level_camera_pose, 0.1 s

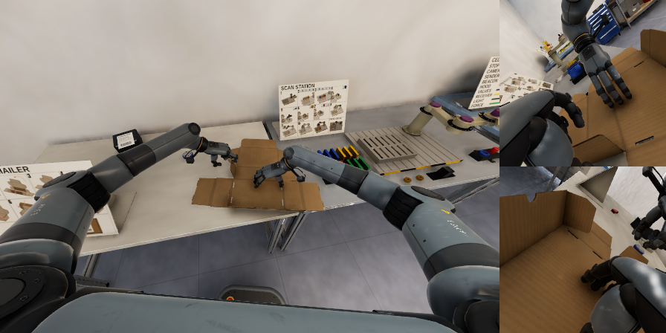R 89 650 443, -3 100 1, -100 -3 5, 96, tips 17 -12 121, 29 106 123, 6 108 125, -18 107 121. L -106 581 514, 22 97 5, -95 23 -19, 28, tips 17 -15 108, 27 -77 109, 6 -44 75, -13 -40 67. Base. Head 4 50. Camera 667, 0 76 65, 100 0 0
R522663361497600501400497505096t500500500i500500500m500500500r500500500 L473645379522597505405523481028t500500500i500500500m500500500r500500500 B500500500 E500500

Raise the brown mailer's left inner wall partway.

R522665361499600500400499505087t500503501m500498502 L463650372520598503403520486028
